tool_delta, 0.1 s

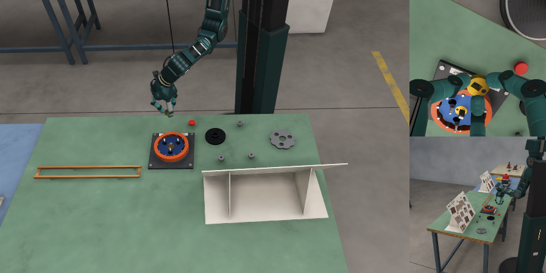R -185 947 921, 0 100 0, 99 0 -10, 23, tips 0 -19 153, 17 10 152, -18 10 152. Base. Camera 1859, -3 77 64, 100 4 0

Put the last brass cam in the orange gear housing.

R500501500500500500485t500508496i492496497m509492495 B525501534
